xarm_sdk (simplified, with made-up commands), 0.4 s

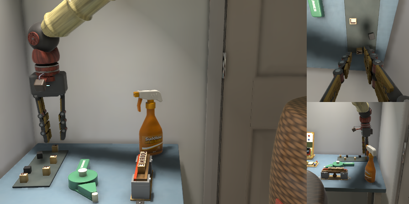R 655 -463 65, -2 -7 -100, 99 -11 -2, 30. Base. Camera 542 492 381, -18 -95 -24, -98 19 -1
arm.set_servo_cartesian([655.1, -462.8, 65.3, -179.0, 3.9, 83.7])
arm.set_gripper_position(196)
base.move(0.0, 0.0, 0.0)

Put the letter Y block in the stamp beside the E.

arm.set_servo_cartesian([659.0, -466.8, 64.0, -179.4, 4.7, 84.1])
